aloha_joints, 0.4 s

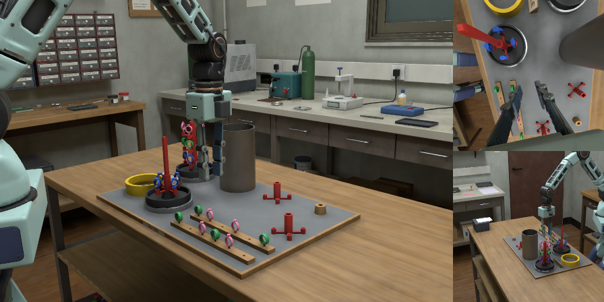R joints -5 31 25 105 -17 49 -84, 463 195 118, -2 -1 -100, 84 54 -2, 35. Torso joints 403. Base. Camera 215 -782 429, 27 93 -26, 96 -29 -3
[-0.085, 0.545, 0.435, 1.830, -0.297, 0.852, -1.472, 0.25, 0.403, 0.000, 0.000, 0.000]

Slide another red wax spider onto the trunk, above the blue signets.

[-0.071, 0.792, 0.449, 1.418, -0.374, 1.023, -1.735, 0.25, 0.403, 0.000, 0.000, 0.000]
